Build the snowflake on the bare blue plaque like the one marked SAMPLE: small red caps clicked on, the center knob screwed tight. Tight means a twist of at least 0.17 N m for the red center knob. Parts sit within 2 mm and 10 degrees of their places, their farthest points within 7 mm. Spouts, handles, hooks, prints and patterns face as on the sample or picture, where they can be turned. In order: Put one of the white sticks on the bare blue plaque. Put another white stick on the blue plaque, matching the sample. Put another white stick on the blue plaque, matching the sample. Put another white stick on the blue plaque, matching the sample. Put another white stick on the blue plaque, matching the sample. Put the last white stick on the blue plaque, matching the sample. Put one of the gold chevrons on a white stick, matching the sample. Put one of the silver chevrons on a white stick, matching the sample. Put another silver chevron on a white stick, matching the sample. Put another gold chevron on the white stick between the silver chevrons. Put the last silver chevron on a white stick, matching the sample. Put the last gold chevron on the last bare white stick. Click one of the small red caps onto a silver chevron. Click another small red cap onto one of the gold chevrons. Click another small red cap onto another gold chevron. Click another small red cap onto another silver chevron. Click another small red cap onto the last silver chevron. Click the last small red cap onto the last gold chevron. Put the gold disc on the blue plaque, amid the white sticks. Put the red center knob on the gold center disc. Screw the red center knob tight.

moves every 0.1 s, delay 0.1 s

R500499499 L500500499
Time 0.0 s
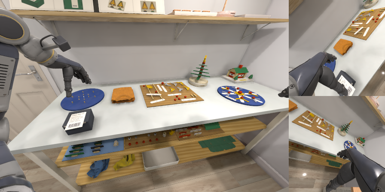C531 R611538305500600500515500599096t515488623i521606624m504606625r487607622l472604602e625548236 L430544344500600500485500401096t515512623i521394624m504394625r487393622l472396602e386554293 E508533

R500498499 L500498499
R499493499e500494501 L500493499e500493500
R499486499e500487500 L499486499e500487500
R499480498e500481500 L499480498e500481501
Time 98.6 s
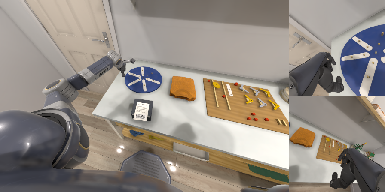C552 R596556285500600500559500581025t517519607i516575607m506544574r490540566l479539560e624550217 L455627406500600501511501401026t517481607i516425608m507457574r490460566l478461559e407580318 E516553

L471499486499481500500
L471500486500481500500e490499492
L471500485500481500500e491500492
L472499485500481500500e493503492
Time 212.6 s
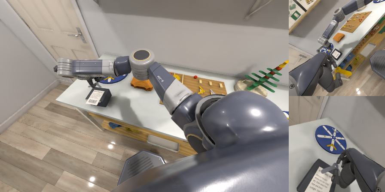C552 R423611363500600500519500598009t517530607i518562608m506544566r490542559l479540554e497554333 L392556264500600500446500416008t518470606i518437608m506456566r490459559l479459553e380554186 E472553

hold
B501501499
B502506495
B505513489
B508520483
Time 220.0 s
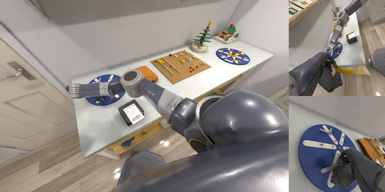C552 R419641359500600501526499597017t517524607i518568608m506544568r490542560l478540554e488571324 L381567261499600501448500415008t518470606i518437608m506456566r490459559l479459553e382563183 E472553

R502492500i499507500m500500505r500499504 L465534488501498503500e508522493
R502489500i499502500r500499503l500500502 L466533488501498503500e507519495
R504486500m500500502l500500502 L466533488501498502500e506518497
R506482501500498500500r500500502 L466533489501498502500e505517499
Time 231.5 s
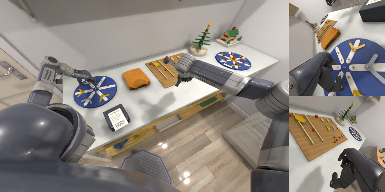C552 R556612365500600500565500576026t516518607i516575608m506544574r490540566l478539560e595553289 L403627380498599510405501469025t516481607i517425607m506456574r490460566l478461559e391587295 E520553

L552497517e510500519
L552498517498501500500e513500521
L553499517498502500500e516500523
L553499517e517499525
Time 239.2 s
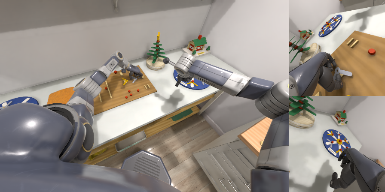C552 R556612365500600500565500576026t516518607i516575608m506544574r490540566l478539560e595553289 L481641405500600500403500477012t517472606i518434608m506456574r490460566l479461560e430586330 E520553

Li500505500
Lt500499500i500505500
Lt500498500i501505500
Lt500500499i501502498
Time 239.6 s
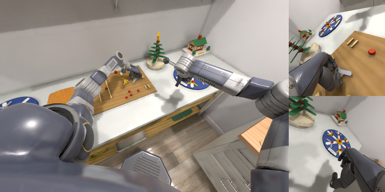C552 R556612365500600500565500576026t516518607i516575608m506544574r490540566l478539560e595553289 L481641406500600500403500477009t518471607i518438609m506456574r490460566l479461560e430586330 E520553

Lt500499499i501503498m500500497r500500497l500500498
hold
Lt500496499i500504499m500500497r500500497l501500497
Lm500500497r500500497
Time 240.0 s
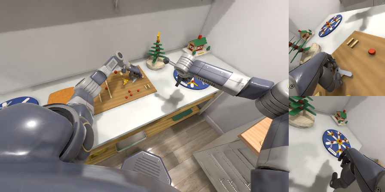C552 R556612365500600500565500576026t516518607i516575608m506544574r490540566l478539560e595553289 L481641406500600500403500477009t518471607i518438608m507456571r490460563l479461557e430586330 E520553

Lm500500497r500500497l500500498
hold
L501499499i501505498m500500497r500499498l500499498
L501497499
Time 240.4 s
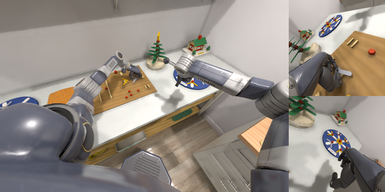C552 R556612365500600500565500576026t516518607i516575608m506544574r490540566l478539560e595553289 L481640406500600500403500477009t518471607i518438609m507456568r490460560l478460555e430586330 E520553

L501493498
L500489498
L497486498500499500500
L493485498500497500500
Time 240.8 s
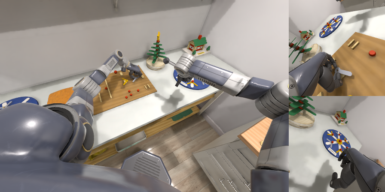C552 R556612365500600500565500576026t516518607i516575608m506544574r490540566l478539560e595553289 L480637405500600500403500476009t518471607i518438609m507456566r490459560l479460554e429585330 E520553

L487486497500494500500e485496496
L478489495500489500500
L469491493500485500500
L463494493500483500500
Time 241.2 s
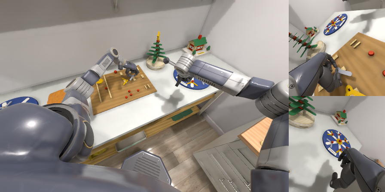C552 R556611365500600500565500576026t516518607i516575608m506544574r490540566l478539560e595553289 L471632404500600500408500462009t518471607i518438609m507456566r490459560l479460554e418585325 E520553

L461494493500481500500
L461495493500481500500e474503479
L461494493500481500500
L460494493500481501500
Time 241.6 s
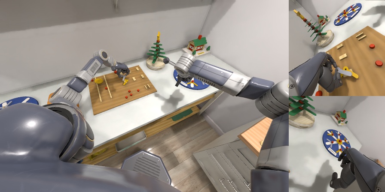C552 R556612365500600500565500576026t516518607i516575608m506544574r490540566l478539560e595553289 L454630402500600500422500437009t518471607i518438609m507456566r490459560l479460554e406588315 E520553

L460495493500481501500
L461495493500481500500
L460494493500481500500e484499481
L459494492500481500500e484498481
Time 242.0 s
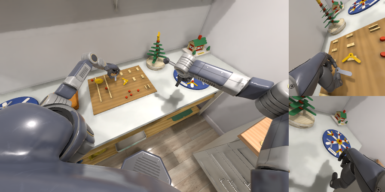C552 R556612365500600500565500576026t516518607i516575608m506544574r490540566l478539560e595553289 L436628399500600500444500417009t518471607i518438609m507456566r490459560l479460554e399589305 E520553

L458495490500481501500e486499480
L457496488500481500500e488501480
L456497487500481500500e489501479
L456497486500481500500e490501480
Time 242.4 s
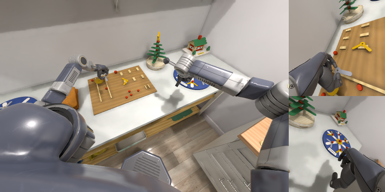C552 R556612365500600500565500576026t516518607i516575608m506544574r490540566l478539560e595553289 L417627395500600500470500405009t518471607i518438609m507456566r490459560l479460554e393589296 E520553

L456497485500482501500e491500481
L455497485499482501500
L455497486499481500500
L455497486500481500500
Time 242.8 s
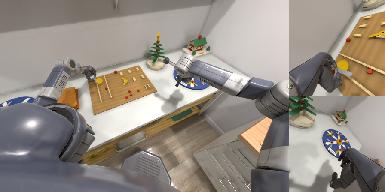C552 R556612365500600500565500576026t516518607i516575608m506544574r490540566l478539560e595553289 L397626390500600499498499400009t518471607i518438609m507456566r490459560l479460554e389590287 E520553

L456497485500481500500
L456497485500481500500e494496488
L455497486500481501500e494494490
L455497486500481501500e496495493
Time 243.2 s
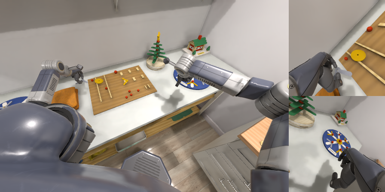C552 R556612365500600500565500576026t516518607i516575608m506544574r490540566l478539560e595553289 L377625384500600500527500404009t518471607i518438609m507456566r490459560l479460554e387588282 E520553

L455496486500482501500e497496495
L455497485500482500500e497495496
L455497485500481500500e497494498
L455496485500481501500e497492501
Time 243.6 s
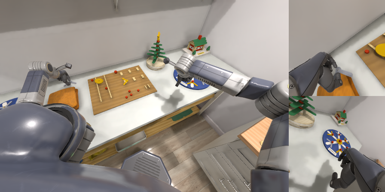C552 R556612365500600500565500576026t516518607i516575608m506544574r490540566l478539560e595553289 L357624378500600500552499415008t518470607i518438609m507456566r490459560l479460554e385586279 E520553

L456496486500481501500e497491503
L456497486500481501500e497490506
L456497486500481501500
L455497486500481500500
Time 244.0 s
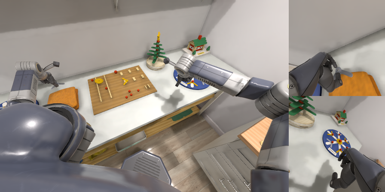C552 R556612365500600500565500576026t516518607i516575608m506544574r490540566l478539560e595553289 L337623372500600499575500433008t518470607i518438609m507456566r490459560l479460554e384582281 E520553

L457497484500481500500
L460499482500481501500
L465502478500481501500
L472505472501481501500
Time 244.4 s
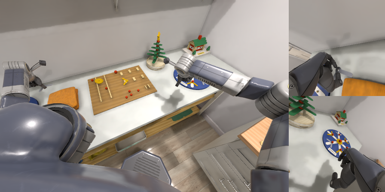C552 R556612365500600500565500576026t516518607i516575608m506544574r490540566l478539560e595553289 L320623365501600499590499457008t518470607i518438609m507456566r490459560l479460554e384578286 E520553

L478508467501481501500e497500493
L482511463500481500500e497501490
L484512462500481500500
L485513462500481500500
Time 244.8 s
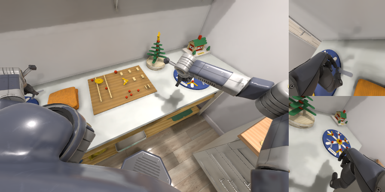C552 R556612365500600500565500576026t516518607i516575608m506544574r490540566l478539560e595553289 L310628350500600500599500485008t518470607i518438609m507456566r490459560l479460554e383579281 E520553

L486513462500481500500
L485513461499481500500
L486512464499482500500
L488510468500484500500
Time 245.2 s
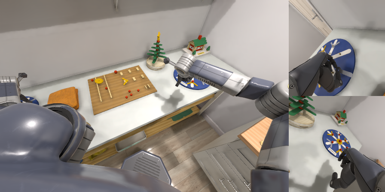C552 R556612365500600500565500576026t516518607i516575608m506544574r490540566l478539560e595553289 L304634334501600500599499513008t518470607i518438609m507456566r490459560l479460554e383581278 E520553

L491508474500487501500
L494505483500491501500
L497502491
L500499497500499500500
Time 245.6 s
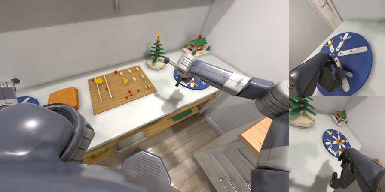C552 R556612366500600500565500576026t516518607i516575608m506544574r490540566l478539560e595553289 L300637327500600500596500527008t518470607i518438609m507456566r490459560l479460554e383581278 E520553

L501499498
hold
hold
L501499498500498500500
L501500498500496501500
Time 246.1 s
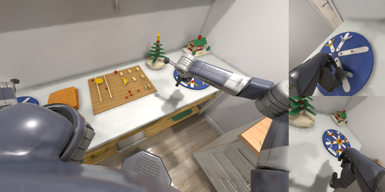C552 R556612366500600500565500576026t516518607i516575608m506544574r490540566l478539560e595553289 L301637326500600500596500529008t518470607i518438609m507456566r490459560l479460554e383581278 E520553

L502502498500495502500
L503503498499495502500
L502504498499496501500
L501506499e501497505
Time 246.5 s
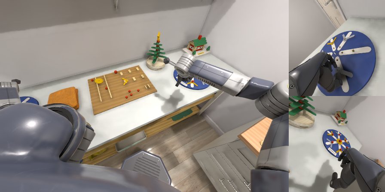C552 R556612366500600500565500576026t516518607i516575608m506544574r490540566l478539560e595553289 L301639326498600499594502535008t518470607i518438609m507456566r490459560l479460554e384582280 E520553

L501506499
L501506498
L501504498
L500502499
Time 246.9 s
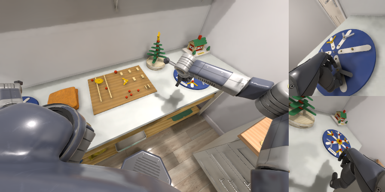C552 R556612365500600500565500576026t516518607i516575608m506544574r490540566l478539560e595553289 L301642326498600499594502535008t518471607i518438609m507456566r490459560l479460554e384582281 E520553

L500500499501499500500
hold
L501499498500500500500
hold
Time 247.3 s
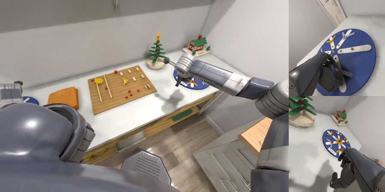C552 R556612365500600500565500576026t516518607i516575608m506544574r490540566l478539560e595553289 L301642326498600499593502536008t518471607i518438609m507456566r490459560l479460554e384582281 E520553

hold
Lt500498498i500503499r500499499
Lt500499500i500501500r500499500
Lt500501500i500499500r500501500
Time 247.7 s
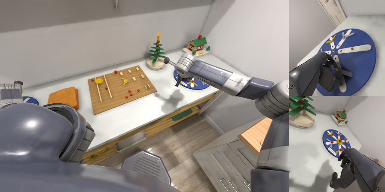C552 R556612365500600500565500576026t516518607i516575608m506544574r490540566l478539560e595553289 L301642326498600499593502536008t518471607i518438609m507456566r490459559l479460554e384582281 E520553

Lt500503500i500498500r500501500
Lt500504500i500496500
Lt499509500i499489499m500500503r500500502l500500502
Lt499509501i499489499m500500506r500501503l500502503
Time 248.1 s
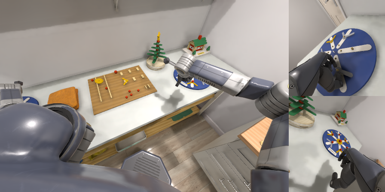C552 R556612365500600500565500576026t516518607i516575608m506544574r490540566l478539560e595553289 L301642326498600499593502536016t518476607i517433608m507456567r490460560l479460554e384582281 E520553

Lt499506500i499492499m500500506r500502503
Lt499502499m500500504r500500502l501501503
Lm500500502r500500502
hold
Lm500500501r500500502l500500501
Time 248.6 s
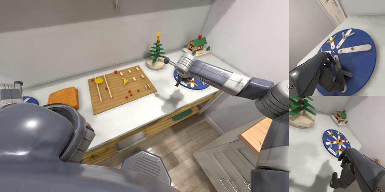C552 R556612365500600500565500576026t516518607i516575608m506544574r490540566l478539560e595553289 L301642326498600499593502536026t516482606i517425608m507457573r491461564l479461559e384582281 E520553

L501498499
L501497499
L500495499r499499501
L500491499
L502487499
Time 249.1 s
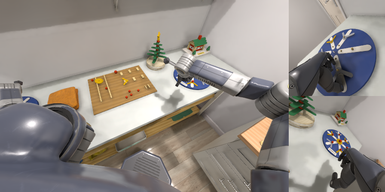C552 R556612365500600500565500576026t516518607i516575608m506544574r490540566l478539560e595553289 L301640326498600499593502536026t516482606i516425608m507457574r490460566l479461559e384581281 E520553

L507484501
L513483504
L523483509
L533485513
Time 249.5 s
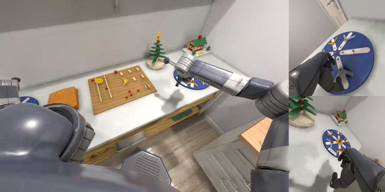C552 R556612365500600500565500576026t516518607i516575608m506544574r490540566l478539560e595553289 L305634328498600499593502536026t516482606i516425608m507457574r490460566l479461559e383581277 E520553

L542486518500501499500
L547487520e502505496
L550490521e502504501
L550493521500501499500
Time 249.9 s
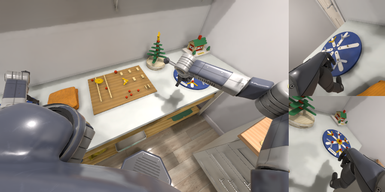C552 R556612366500600500565500576026t516518607i516575608m506544574r490540566l478539560e595553289 L323628336498600499594502535026t516482606i516425608m507457574r490460566l479461559e383584274 E520553

L550496522
L550498522
L551500522500501499500e506506516
L550499522e506504518
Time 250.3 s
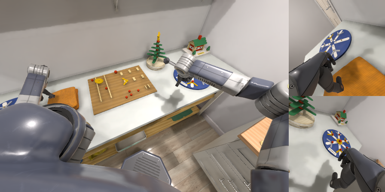C552 R556612365500600500565500576026t516518607i516575608m506544574r490540566l478539560e595553289 L345627346498600499594502534026t516482606i516425608m507457574r490460566l479461559e386588279 E520553

L550499521e508505522
L550500521500501499500e510506524
L549499521e511504526
L549499521e512503528
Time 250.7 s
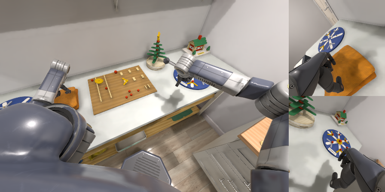C552 R556612365500600500565500576026t516518607i516575608m506544574r490540566l478539560e595553289 L366627355499600500595501533026t516482606i516425608m507457574r490460566l479461559e390590288 E520553

L549499521500501500500e514502529
L550499522e510489530
L550499521500501499500e506476532
L549499521e507471533
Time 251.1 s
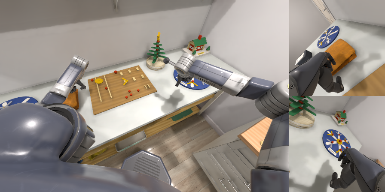C552 R556612365500600500565500576026t516518607i516575608m506544574r490540566l478539560e595553289 L388627365498600499595502532026t516482606i516425608m507457574r490460566l479461559e394586301 E520553

L548499521e514476535
L549498521500501499500e520481535
L550499521e525485534
L549499521e530488533
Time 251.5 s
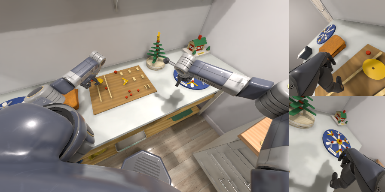C552 R556612365500600500565500576026t516518607i516575608m506544574r490540566l478539560e595553289 L409627375499600499595501531026t516482606i516425608m507457574r490460566l479461559e402576316 E520553

L549499521501501500500e534491532
L549499521e537489530
L549501521500501499500e541488529
L550502521500501499500e546492526
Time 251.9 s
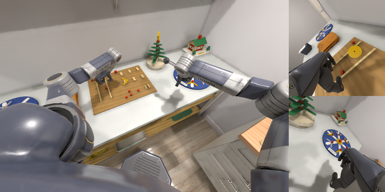C552 R556612365500600500565500576026t516518607i516575608m506544574r490540566l478539560e595553289 L430627384499600500595501530026t516482606i516425608m507457574r490460566l479461559e417572329 E520553

L550506521e551499521
L549508520501501500500e555501518
L544509518e555500513
L538508516e554499508
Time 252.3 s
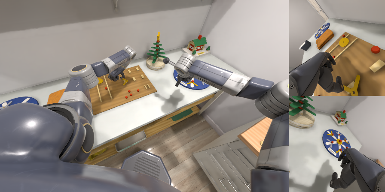C552 R556612365500600500565500576026t516518607i516575608m506544574r490540566l478539560e595553289 L452631394499600499596501529026t516482606i516425608m507457574r490460566l479461559e440571337 E520553

L526505511500501499500
L515503505
L506501501
L502500499501500500500
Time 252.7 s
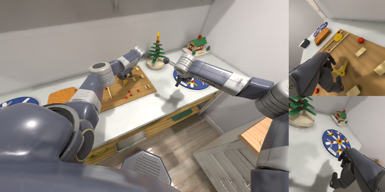C552 R556612365500600500565500576026t516518607i516575608m506544574r490540566l478539560e594553289 L462633398500600499596500528026t516482606i516425608m507457574r490460566l479461559e452571338 E520553

hold
hold
L499500498t500496500i500504500
L499502498t501495500i501505500
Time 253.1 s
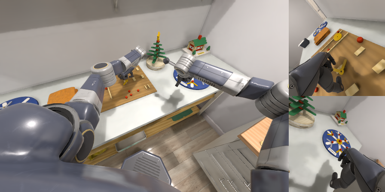C552 R556612365500600500565500576026t516518607i516575608m506544574r490540566l478539560e595553289 L462633399500600500596500528025t516481606i516426608m507457574r490460566l479461559e452571338 E520553

L499504498
L500506498i500502500
L500508498
L500508498t500501500
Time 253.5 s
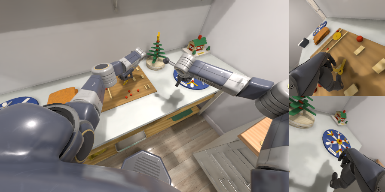C552 R556612365500600500565500576026t516518607i516575608m506544574r490540566l478539560e595553289 L462637399500600500596500528018t517476606i517430607m507457574r490460566l479461559e453573337 E520553

L499508498t500500499i501503499m500500499r500500499
L499508498t500499500i500501500m499500500r501500500
L500506498t500498500i500502500r500500499
L500503498t500500501i500499501m500500501r500500501
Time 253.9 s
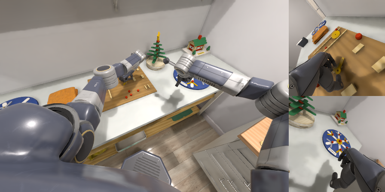C552 R556612365500600500565500576026t516518607i516575608m506544574r490540566l478539560e595553289 L462640399500600500596500528017t517476606i517432607m506457574r490460566l479461559e454574337 E520553

L500501498
hold
hold
Li499499500
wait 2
L499499497
hold
